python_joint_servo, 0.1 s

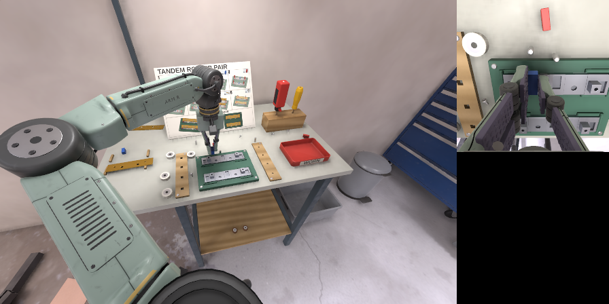R joints -38 110 86 99 -110 -91 -55, 716 -117 67, 0 1 -100, -11 -99 -1, 11. Torso joints 601. Base. Head -18 43. Camera 235 -26 487, 70 -23 -68, -31 -95 0
arm.servo_j([-0.667, 1.917, 1.496, 1.721, -1.918, -1.593, -0.961])
arm.gripper.move(0.011)
torso.move(0.601)
base.move(0.000, 0.000, 0.000)
head.move(-0.313, 0.742)

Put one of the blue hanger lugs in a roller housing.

arm.servo_j([-0.620, 1.882, 1.467, 1.756, -1.895, -1.608, -1.058])
arm.gripper.move(0.000)
